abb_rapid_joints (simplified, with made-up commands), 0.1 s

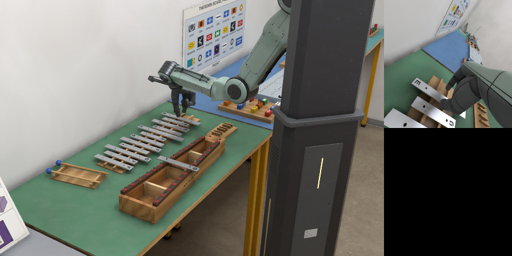R joints -36 22 71 -38 -89 84, 607 230 56, 2 -2 -100, 67 -75 3, 15, tips 19 32 149, 20 80 150, 8 52 90, -14 49 79. Torso joints 729. Base. Camera -1387 787 994, 86 -26 -44, -28 -96 3
MoveAbsJ [-36.3,21.8,71.4,-38.4,-88.9,83.9], v10, fine, tool0;
g_MoveTo 15.2;
Set_thumb [19.3,31.9,148.6];
Set_index [20.4,80.0,150.5];
Set_middle [8.4,52.3,89.8];
Set_ring [-13.6,48.5,79.2];
Set_torso [729.5];
Set_base [0.0,0.0,0.0];

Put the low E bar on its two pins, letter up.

MoveAbsJ [-36.4,21.7,70.6,-38.4,-88.3,84.5], v40, fine, tool0;
g_MoveTo 14.6;
Set_thumb [19.4,31.8,148.6];
Set_index [19.8,79.5,150.4];
Set_middle [8.3,52.4,89.9];
Set_ring [-13.6,48.5,79.3];
